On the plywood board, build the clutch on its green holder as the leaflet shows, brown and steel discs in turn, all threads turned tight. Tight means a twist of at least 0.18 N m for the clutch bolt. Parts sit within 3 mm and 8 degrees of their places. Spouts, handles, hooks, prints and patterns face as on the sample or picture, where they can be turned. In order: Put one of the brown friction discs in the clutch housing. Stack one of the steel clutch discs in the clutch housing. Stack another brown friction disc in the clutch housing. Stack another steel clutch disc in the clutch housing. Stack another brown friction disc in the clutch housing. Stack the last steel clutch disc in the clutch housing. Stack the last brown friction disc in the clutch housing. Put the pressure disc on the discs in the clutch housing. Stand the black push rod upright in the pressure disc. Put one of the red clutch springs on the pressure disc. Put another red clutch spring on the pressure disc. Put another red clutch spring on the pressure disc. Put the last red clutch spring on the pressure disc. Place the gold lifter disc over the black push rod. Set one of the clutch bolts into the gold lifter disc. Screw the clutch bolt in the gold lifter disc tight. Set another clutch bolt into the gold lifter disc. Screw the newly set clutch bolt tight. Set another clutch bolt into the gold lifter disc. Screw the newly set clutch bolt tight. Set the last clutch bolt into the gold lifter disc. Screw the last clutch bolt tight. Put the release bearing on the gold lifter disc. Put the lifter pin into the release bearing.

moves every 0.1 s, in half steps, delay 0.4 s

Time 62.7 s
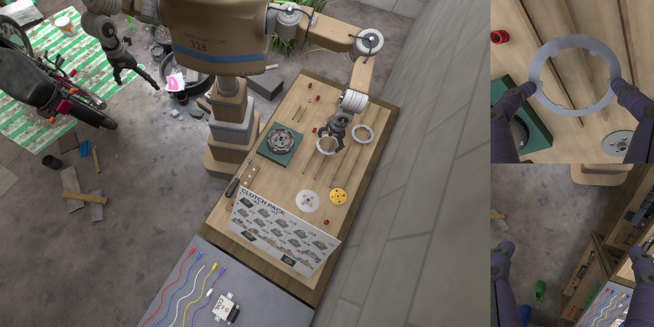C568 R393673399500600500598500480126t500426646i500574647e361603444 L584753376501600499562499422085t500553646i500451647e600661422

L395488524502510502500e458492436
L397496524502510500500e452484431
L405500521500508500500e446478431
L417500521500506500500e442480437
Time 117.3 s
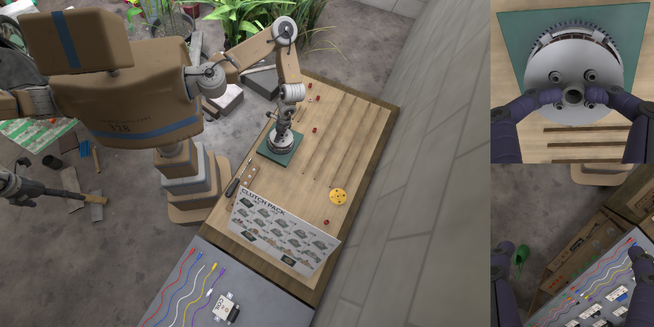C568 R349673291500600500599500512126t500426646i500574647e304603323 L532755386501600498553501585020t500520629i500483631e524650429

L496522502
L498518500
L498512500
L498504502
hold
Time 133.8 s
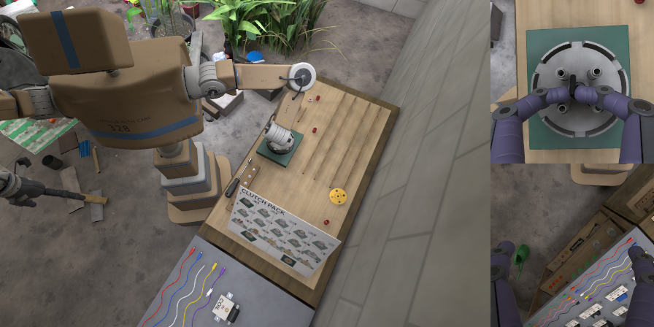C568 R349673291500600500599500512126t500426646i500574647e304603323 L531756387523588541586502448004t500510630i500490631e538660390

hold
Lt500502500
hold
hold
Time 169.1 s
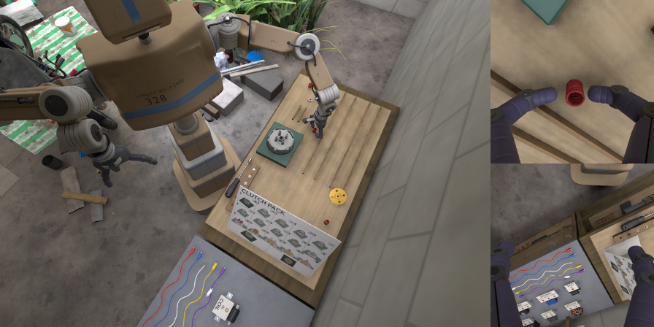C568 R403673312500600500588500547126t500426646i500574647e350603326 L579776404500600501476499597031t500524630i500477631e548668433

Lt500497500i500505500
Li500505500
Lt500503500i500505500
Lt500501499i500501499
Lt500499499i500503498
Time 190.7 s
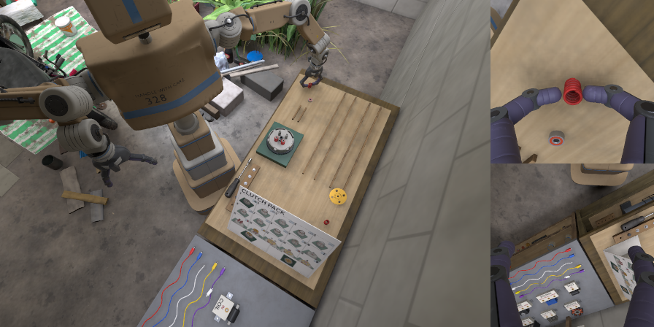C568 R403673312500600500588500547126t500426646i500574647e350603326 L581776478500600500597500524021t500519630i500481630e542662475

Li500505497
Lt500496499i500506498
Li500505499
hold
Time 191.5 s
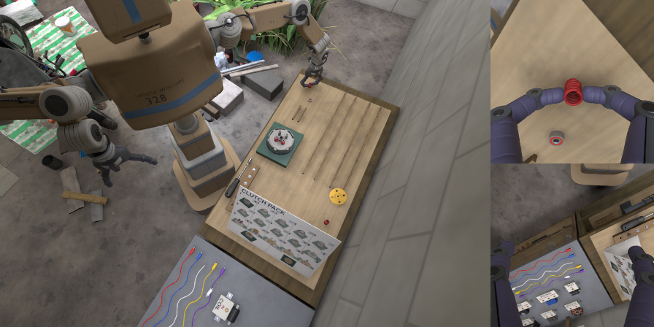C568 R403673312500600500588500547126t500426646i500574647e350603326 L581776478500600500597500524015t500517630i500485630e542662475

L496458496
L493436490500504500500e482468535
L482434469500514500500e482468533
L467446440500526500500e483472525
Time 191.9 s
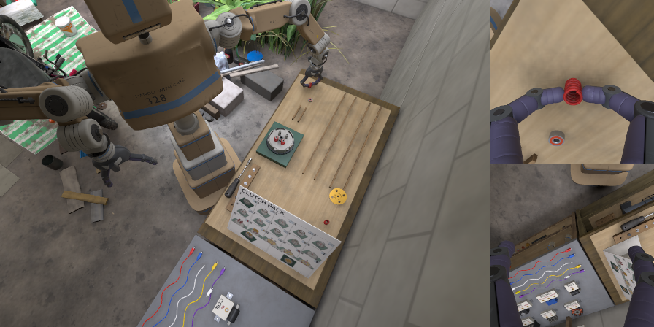C568 R403673312500600500588500547126t500426646i500574647e350603326 L581775478500600500597500524015t500517630i500485630e542662475

L459464418500534500500
L459476416500538500500
L461482418500540502500
L462484424500538502500
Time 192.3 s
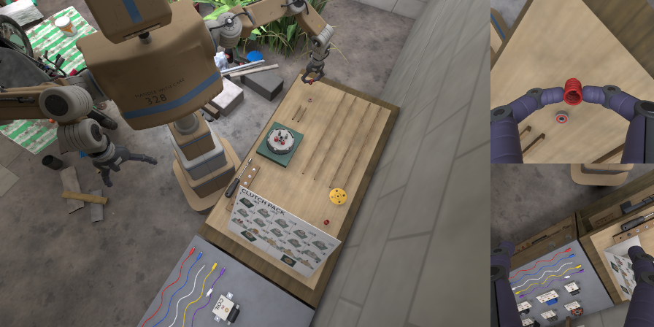C568 R403673312500600500588500547126t500426646i500574647e350603326 L580765475501600500598499520015t500517630i500485630e538656482

L462484428500538500500
L464484430498538500500
L466484434498538502500
L466486432500540502500
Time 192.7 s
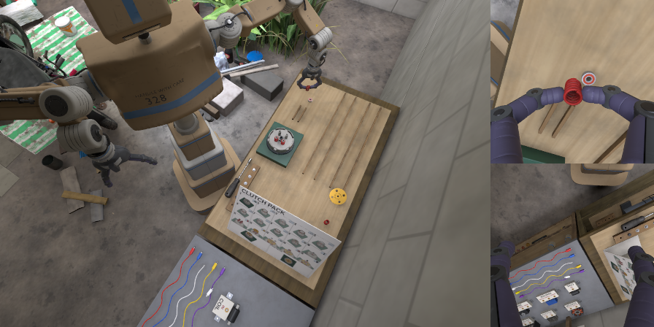C568 R403673312500600500588500547126t500426646i500574647e350603326 L572759458501600500600499494015t500517630i500485630e538654484

L466486436500538500500
L468484436500538500500
L468484436500538500500
L468486436500538500500
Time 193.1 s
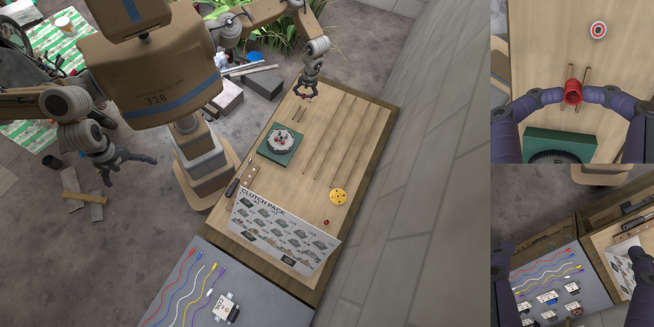C568 R403673312500600500588500547126t500426646i500574647e350603326 L566757445501600499595499470015t500517630i500485630e540655480

L466486434500538500500
L466484432500538500500
L464484430500538500500
L464484430500538500500e518508437
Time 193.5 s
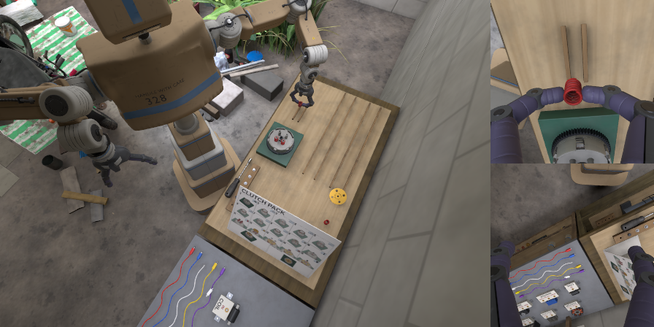C568 R403673312500600500588500547126t500426646i500574647e350603326 L558754429500600500581499442015t500517630i500485630e543658474

L462482426500540502500
L462482422498538502500
L459486420500536500500t500497499i500507497e511500415
L460488422500532500500e507490409
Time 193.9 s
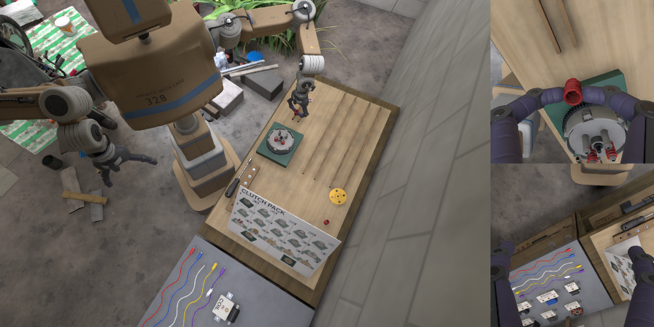C568 R403673312500600500588500547126t500426646i500574647e350603326 L552752415500600500562499422015t500517630i500485630e547661464

L466492432500526500500e502488424
L475502455498518500500e499492444
L487506477498510500500e498494468
L494502492e499498484
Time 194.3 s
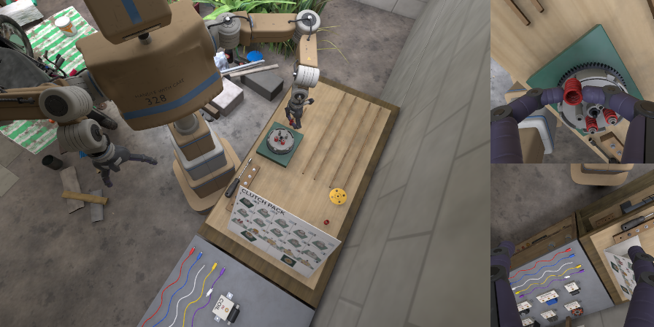C568 R403673312500600500588500547126t500426646i500574647e350603326 L545749401499600499541500409015t500517630i500485630e550662448

Le500500494
hold
hold
hold
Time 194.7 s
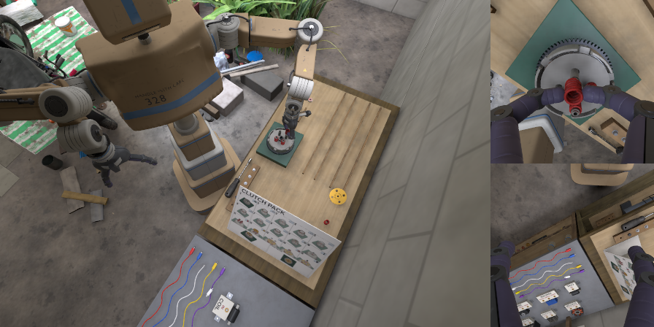C568 R403673312500600500588500547126t500426646i500574647e350603326 L539749388499600500524500403015t500517630i500486630e550660436

hold
hold
L498496504
hold
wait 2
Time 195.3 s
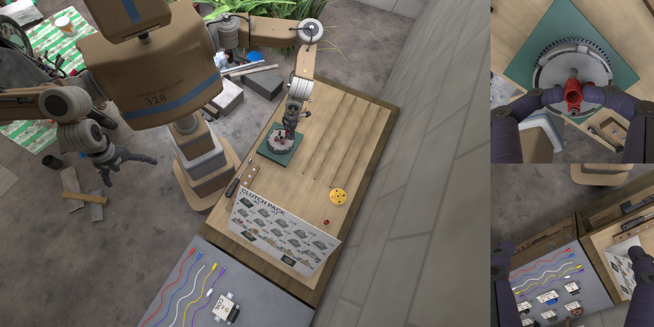C568 R403673312500600500588500547126t500426646i500574647e350603326 L539750388499600499524499403015t500517630i500486630e550660436

L496506500
L498516500
L498520500
L498520500500500498500
L496520500
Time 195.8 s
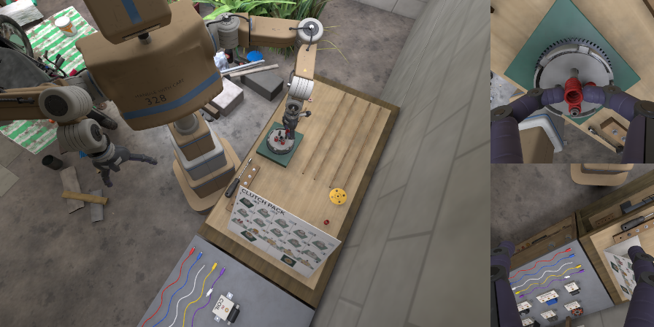C568 R403673312500600500588500547126t500426646i500574647e350603326 L539749388499600499524499403015t500517630i500486630e550659437

L496520500
L496518500
L498518502
hold
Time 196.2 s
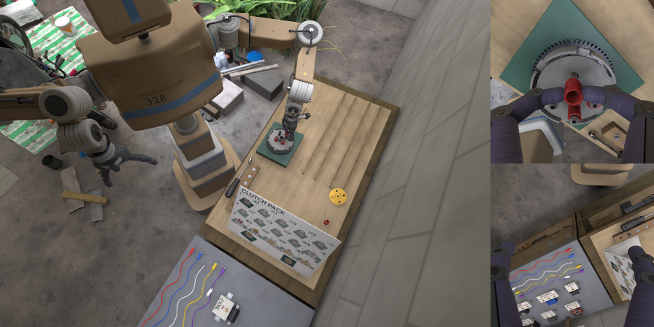C568 R403673312500600500588500547126t500426646i500574647e350603326 L539753388499600499524499403015t500517630i500486630e549661436

L498502502
hold
hold
Lt500497499i500505498
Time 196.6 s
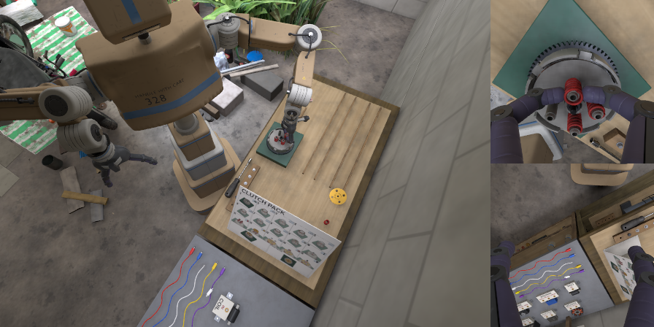C568 R403673312500600500588500547126t500426646i500574647e350603326 L539759388500600499524499403015t500517630i500486630e549664435

Lt500499499i500502499
Lt500501500i500499500
Lt500503500i500497500
Lt500505500i500495500
Lt500507500i500492500
Lt500503500i500494500
hold
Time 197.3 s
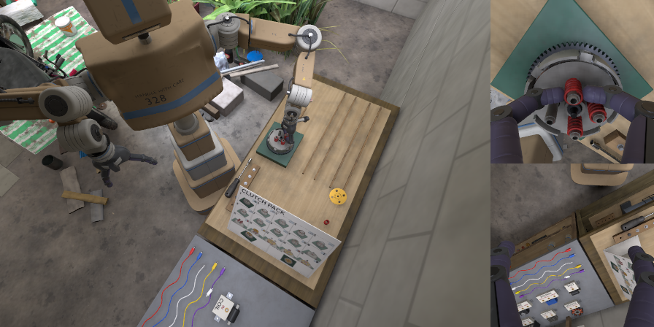C568 R403673312500600500588500547126t500426646i500574647e350603326 L539759388500600499524499403016t500518630i500485631e549664435

hold
hold
hold
hold
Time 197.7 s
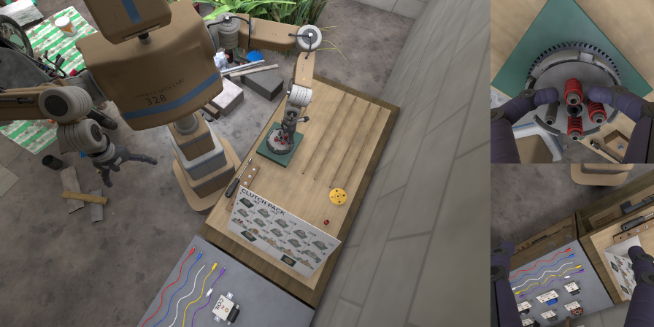C568 R403673312500600500588500547126t500426646i500574647e350603326 L539759388500600499524499403030t500524630i500478631e549664435

L496484500
L498468502
L507452516500496500500
L516444533500490500500
L533456560500480500500
L547476582500472500500
L553488591500466502500
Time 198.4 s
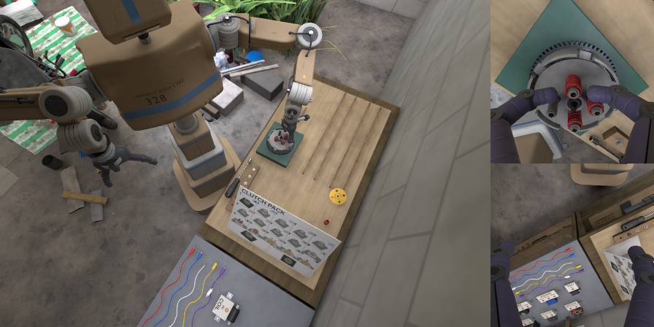C568 R403673312500600500588500547126t500426646i500574647e350603326 L539755388500600499524499403030t500523630i500477631e549663435

L553492589502462500500
L553492589502460500500
L551492587500462500500
L553490589500462500500
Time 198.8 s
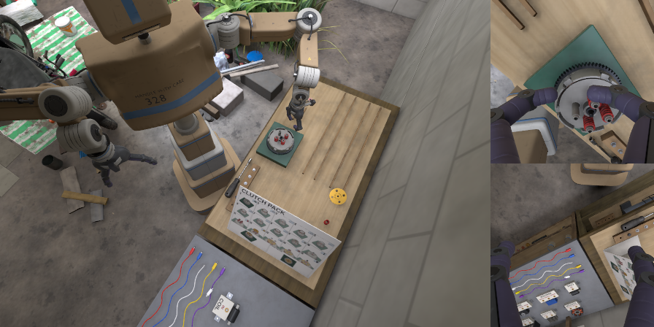C568 R403673312500600500588500547126t500426646i500574647e350603326 L548748402500600499539499408030t500523630i500477631e550659449

L553490589502464498500
L549492585502468498500
L544492576500474498500
L533492558500482500500
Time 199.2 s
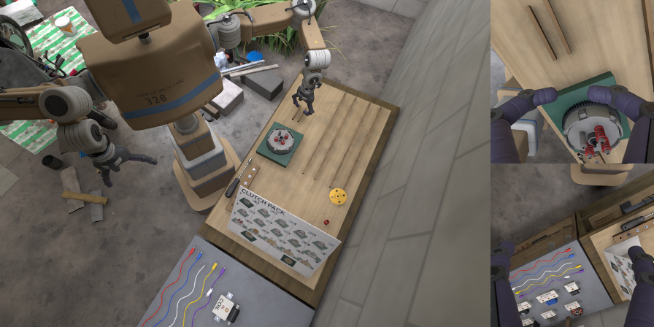C568 R403673312500600500588500547126t500426646i500574647e350603326 L559747420499600499563499423030t500523630i500477631e546658466

L520494539502490500500
L509496518502496498500
L500496506500498498500e500506500
Le500508500
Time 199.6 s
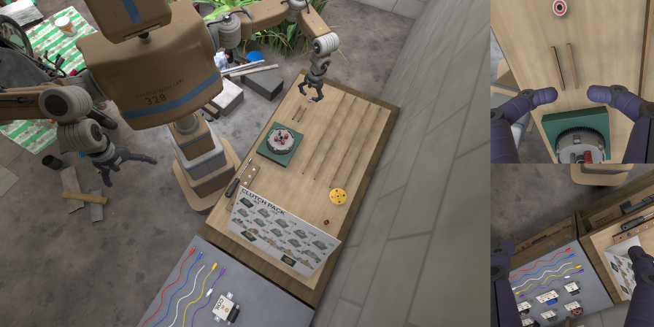C568 R403673312500600500588500547126t500426646i500574647e350603326 L570746437500600499578499438030t500523630i500477631e542657477

hold
hold
B500500499
B505498492
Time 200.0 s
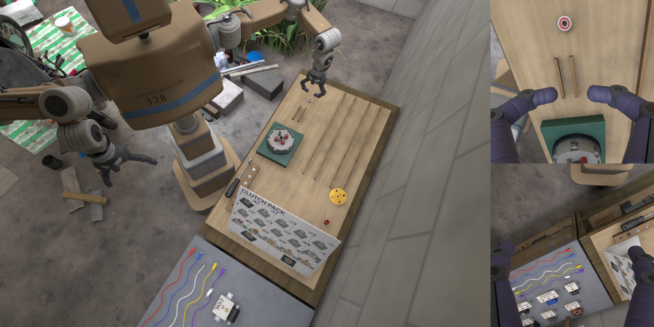C568 R403673312500600500588500547126t500426646i500574647e350603326 L572746440500600499580499441030t500523630i500477631e541657479

B512493480
B521488466
B529483452
B535479442
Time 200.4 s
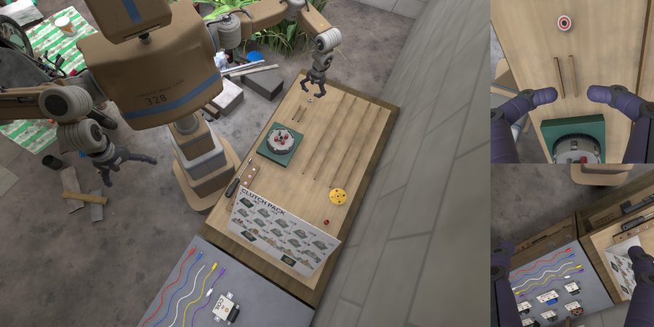C568 R403673312500600500588500547126t500426646i500574647e350603326 L572746440500600499580499440030t500523630i500477631e541657479

B539476435
B542475429
B542475428
B539476434
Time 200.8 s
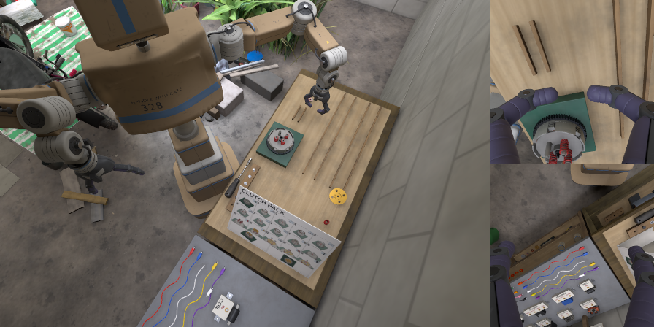C568 R393673305500600500592500539126t500426646i500574647e341603323 L573746417500600499575499433030t500523630i500477631e546657458

B536478440
B531482449
B523487461
B515492475
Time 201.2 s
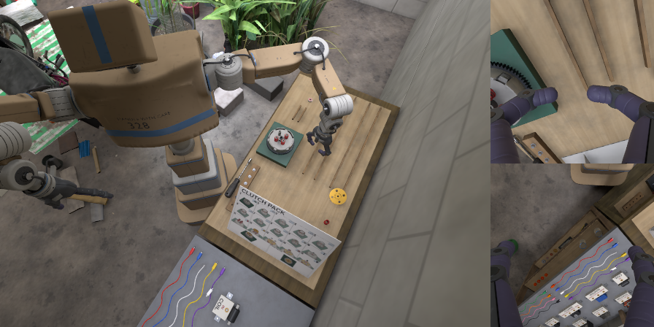C568 R370673290500600500598500520126t500426646i500574647e323603319 L569746365500600499560500420030t500523630i500477631e550657411

hold
hold
hold
hold
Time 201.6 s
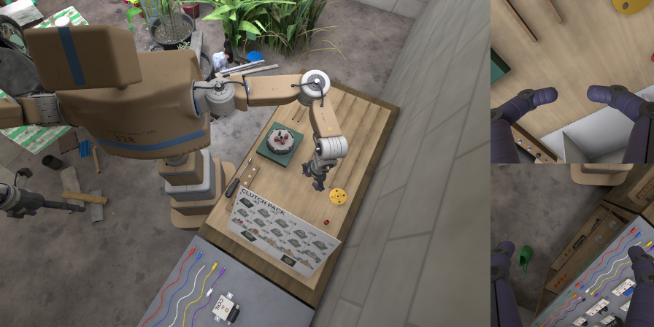C568 R350673283500600500600500504126t500426646i500574647e309603319 L558746325500600500547500411030t500523630i500477631e547657376

hold
hold
hold
hold
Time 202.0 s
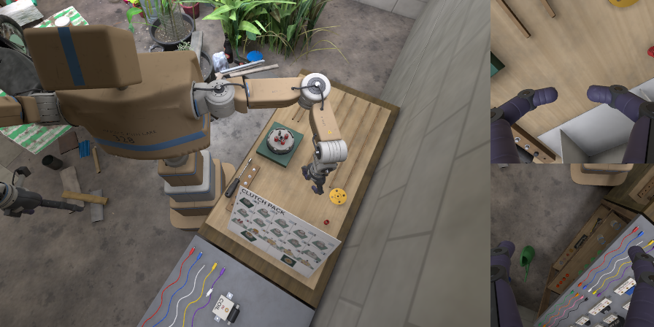C568 R349673284500600500600500503126t500426646i500574647e307603319 L558746323500600499546499411030t500523630i500477631e546657372

hold
hold
L498498500
L505504490500506498500t500501500i500499500
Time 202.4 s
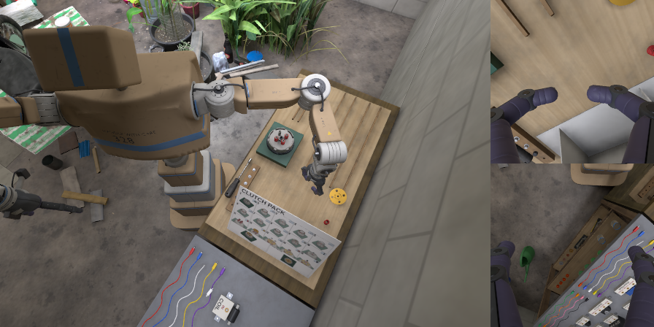C568 R349673283500600500600500503126t500426646i500574647e308603319 L557746323500600499546499411030t500523630i500477631e546657372

L513514477500514496500
L522524463498522496500
L525528453498530494500
L527530450498536492500
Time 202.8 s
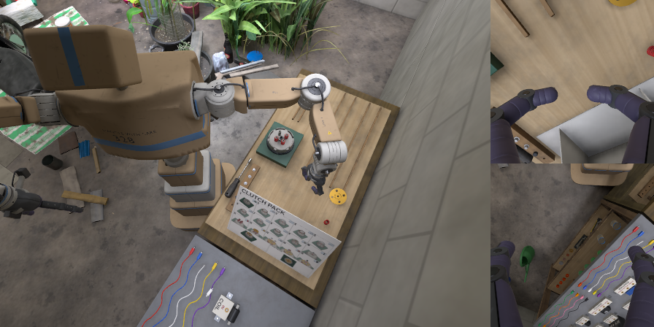C568 R349673283500600500600500503126t500426646i500574647e308603319 L558746323500600499546499411030t500523630i500477631e546657372

L525528454499536490500
L524526459499536490500
L522524461497534490500
L524524461499534490500
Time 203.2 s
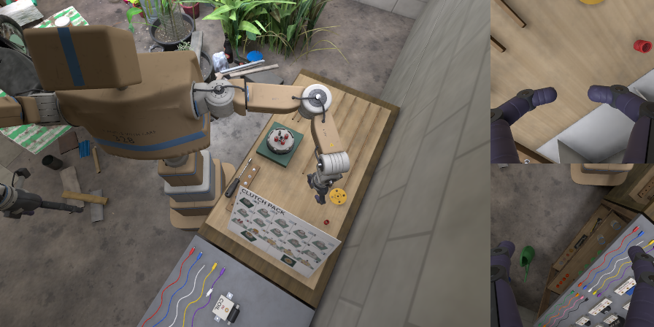C568 R349673283500600500600500503126t500426646i500574647e308603319 L562752314503600498529498404031t500524630i500476631e546658363

L524524459500534492500
L524526457500536492500
L523526455501536490500
L525528454501532490500
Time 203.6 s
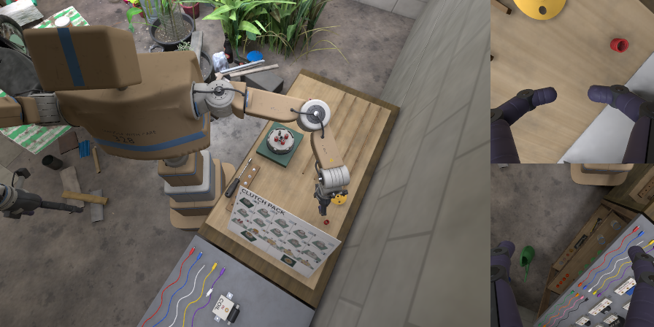C568 R349673283500600500600500503126t500426646i500574647e308603319 L567757306507600497506496400031t500524630i500476631e545661352

L526528456501528490500
L520522465502522492500
L515514475500516494500
L507504488
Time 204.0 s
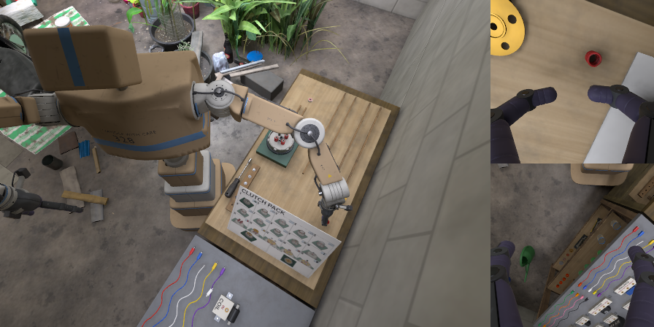C568 R349673283500600500600500503126t500426646i500574647e308603319 L574764295513599495478498403031t500524630i500476631e540665340

hold
hold
L496496504500500500500
hold
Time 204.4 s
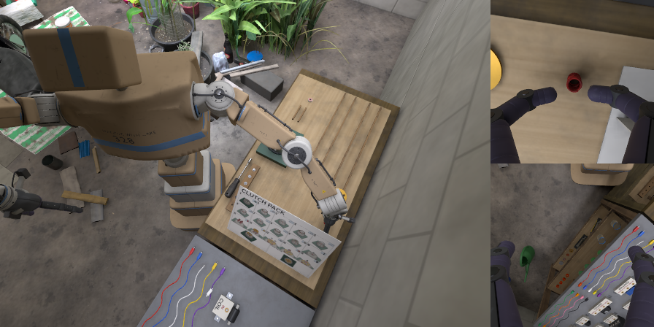C568 R349673283500600500600500503126t500426646i500574647e307603319 L578769288516599494464500407031t500524630i500476631e532673328

hold
hold
hold
L494494504
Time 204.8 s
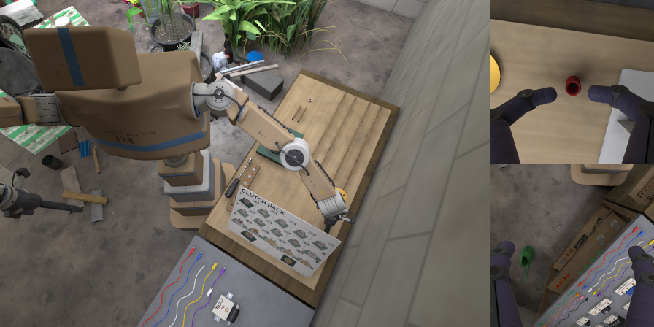C568 R349673283500600500600500503126t500426646i500574647e307603319 L579769287516599494464500407031t500524630i500476631e531674326

hold
L494494504
hold
hold
L496506504
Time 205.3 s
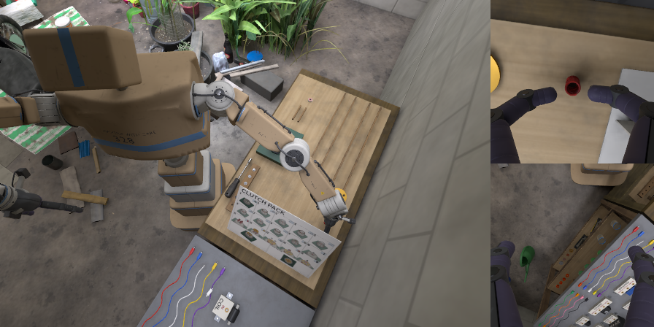C568 R349673283500600500600500503126t500426646i500574647e308603319 L578770287516599494464500407031t500524630i500476631e531674326

L498516504
L498518506
L496516504
L496512504
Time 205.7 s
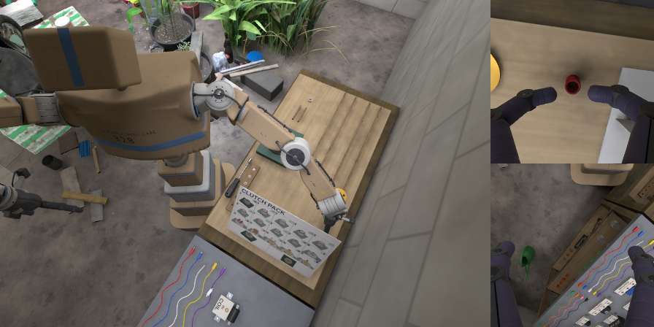C568 R349673283500600500600500503126t500426646i500574647e308603319 L578769287516599494464500407031t500524630i500476631e531674327

L494510502
hold
hold
hold
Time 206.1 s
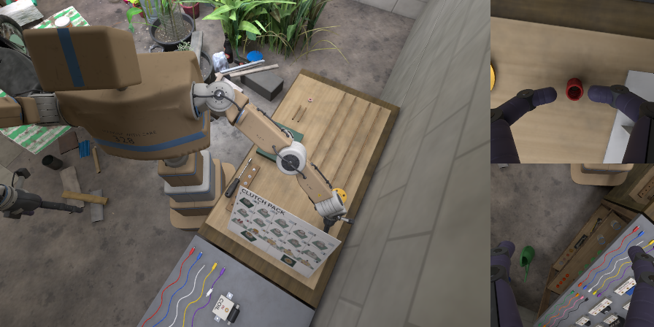C568 R349673283500600500600500503126t500426646i500574647e308603319 L579773288516599494464500407031t500524630i500476631e528678325

Lt500494500i500505500
L496496504
Li500505500
Lt500498500i500505500
L496494504t500498500i500505500
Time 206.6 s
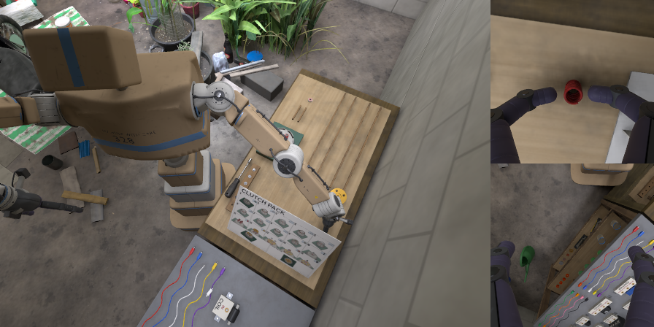C568 R349673283500600500600500503126t500426646i500574647e308603319 L578775288516599494464500407031t500524630i500476631e526681324

Lt500498500i500505500
Lt500497500i500505500
Lt500500499i500502499
Lt500498498i500505497
